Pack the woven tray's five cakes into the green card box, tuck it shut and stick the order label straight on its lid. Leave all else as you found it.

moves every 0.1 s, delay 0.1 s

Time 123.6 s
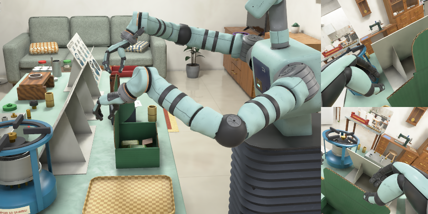C520 R456587591503593463400500492024t513521604i518557606m504558606e521568667 L453612539479591535597517515014t513474604i517448605m503447605e546602491

L501498501
hold
R502503499t500505500i500495499m500494499 L500503502
R503513494 L498512505
R503521491500501500500i500495500m500495500 L496520508500501501500
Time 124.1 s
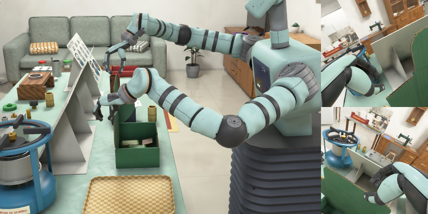C520 R456589590503593463400500492019t513523604i518555605m504555605e521569667 L453613539478591535597518515014t513474604i517448605m503447605e546603491

R502523490i500499500m500499500 L495522508
R503523489t501511497i500493498m500497499 L497518507500501501500
R504523489t500501500i500499500m500499500 L500508504
R503519492t501507498i500495499m500497499
Rt501511496i499492497m500495498
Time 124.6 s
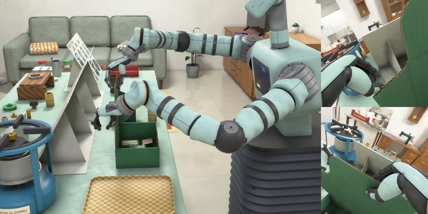C520 R457602584503593463400500493007t513530603i518549605m504551605e520575665 L451622542478591536597519513014t513474604i517448605m503447605e546608494

R502501500t500497501i500502500m500501500
Rt499494502i500505501
Rm500498502
Ri500503501m500497501
R501498501m500496500
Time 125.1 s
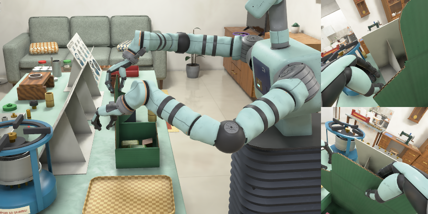C520 R457604583503593463400500493010t513528604i518551605m504549605e520576664 L451622542477591536597519513014t513474604i517448605m503447605e546608494

Rt500499500m500494499
Ri500501500m500495500
Rt501505499i500497499m500499499
Rt502518494i500489496m500497497
Rt504529487i499482493m500493495
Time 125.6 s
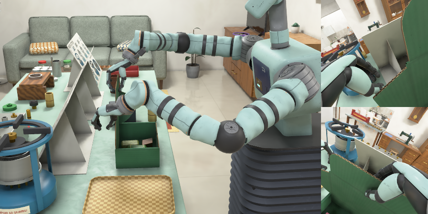C520 R457604584503593463400500493006t513529604i517551605m504544605e520576664 L451622542477591536597519513014t513474604i517448605m503447605e546608494

Rt504528485i499482492m500491495
Rt503525487m501488494
R501500501
R501504501
R502506501
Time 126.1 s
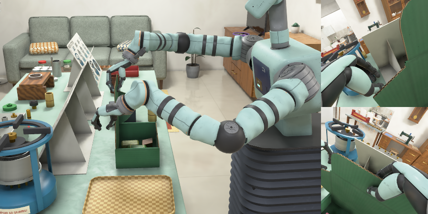C520 R457604583502593463400500493000t513534603i518544603m502544604e520577664 L451622542477591536597519513014t513474604i517448605m503447605e546608494

hold
R500505501
hold
hold
hold
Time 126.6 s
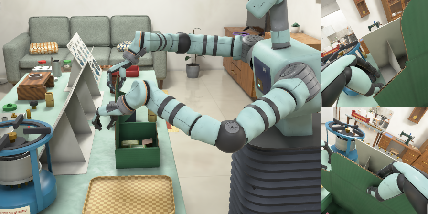C520 R458604583502593462400499492000t513534603i518544603m502544604e520577664 L451622542477591536597519513014t513474604i517448605m503447605e546608494

L500498501
L499498502
hold
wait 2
R500506501 L509498499
R500507501t502525486m503488493 L516499497t500502500i500498500m500498500
